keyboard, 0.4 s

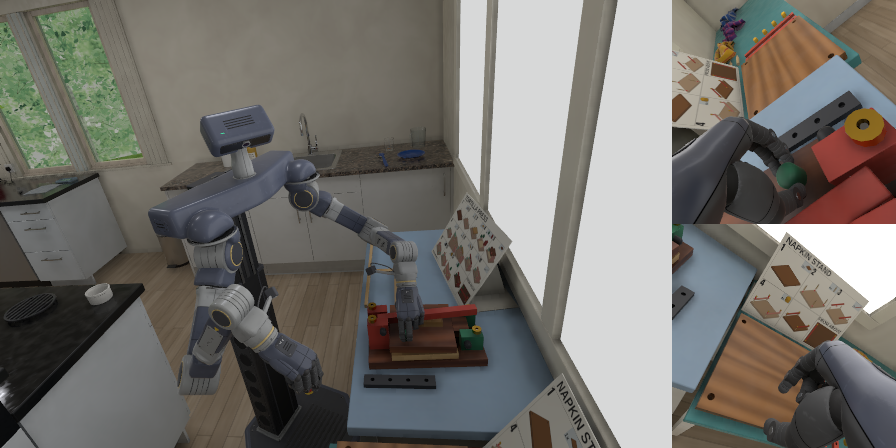R -152 644 571, 0 100 0, 95 0 -32, 18, tips 15 24 125, 16 69 125, 7 44 74, -10 40 66, -22 39 59. L 102 794 860, 0 100 -1, 8 1 100, 20, tips 22 -32 123, 23 -69 125, 5 -64 124, -10 -43 56, -22 -42 51. Base. Camera 887, -6 43 90, 99 13 0

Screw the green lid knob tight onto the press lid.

R> x1 L> f1 z2 thumb 0 1 0 index 0 2 0 middle 0 -1 0
